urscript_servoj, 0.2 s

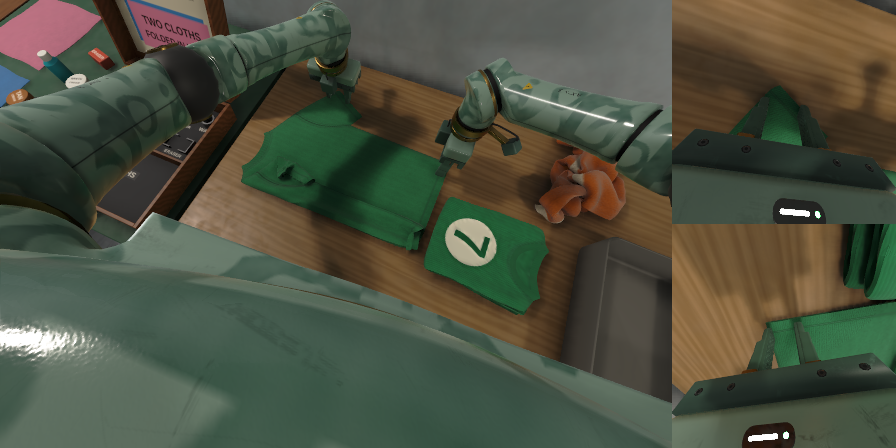R joints 83 14 -104 65 -119 81 -56, 544 -92 18, 0 0 -100, -100 5 0, 29. L joints 68 19 -69 49 76 -76 48, 659 208 19, 29 -2 -96, -5 -100 0, 41. Torso joints 324. Base. Head 20 69. Camera 124 19 554, 34 13 -93, 34 -94 0
servoj([1.4430, 0.2471, -1.8194, 1.1417, -2.0852, 1.4056, -0.9706]) # right
rq_move(189) # right
servoj([1.1926, 0.3287, -1.2039, 0.8501, 1.3309, -1.3293, 0.8404]) # left
rq_move(160) # left
set_torso([0.324])
set_base([0.000, 0.000, 0.0000])
set_head([0.3514, 1.1988])

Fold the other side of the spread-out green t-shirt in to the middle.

servoj([1.4454, 0.2448, -1.8223, 1.1413, -2.0871, 1.4093, -0.9692]) # right
rq_move(195) # right
servoj([1.1904, 0.3322, -1.2059, 0.8581, 1.3251, -1.3268, 0.8457]) # left
rq_move(159) # left
set_base([0.000, 0.000, -0.0002])
